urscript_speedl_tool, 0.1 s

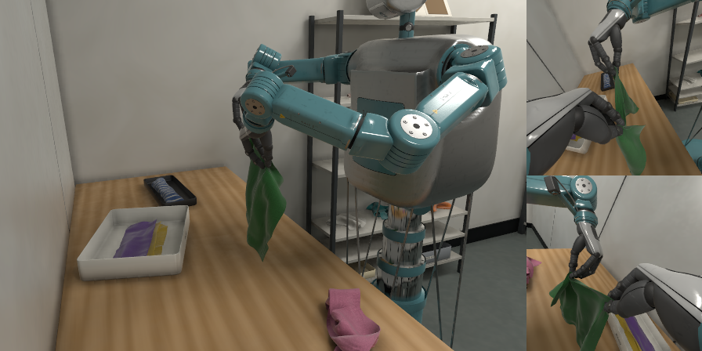R -37 188 1049, 9 97 -23, -70 -11 -71, 0, tips 15 41 125, 22 50 126, 4 48 125. L 4 242 925, 32 90 28, 64 1 -77, 0, tips 13 -43 123, 24 -53 125, 5 -55 125. Base. Camera 532, -1 29 96, 100 2 0

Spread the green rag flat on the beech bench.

speedl(in_tool([0.034, -0.019, -0.023, 0.05, -0.26, -0.18]), a=5) # right
rq_move(255) # right
set_thumb([0.000, 0.000, 0.000]) # right
set_index([0.000, 0.000, 0.000]) # right
set_middle([0.000, 0.000, 0.000]) # right
speedl(in_tool([0.012, -0.004, 0.038, 0.25, 0.46, -0.33]), a=5) # left
rq_move(255) # left
set_thumb([0.000, 0.000, 0.000]) # left
set_index([0.000, 0.000, 0.000]) # left
set_middle([0.000, 0.000, 0.000]) # left
set_base([0.000, 0.000, 0.00])
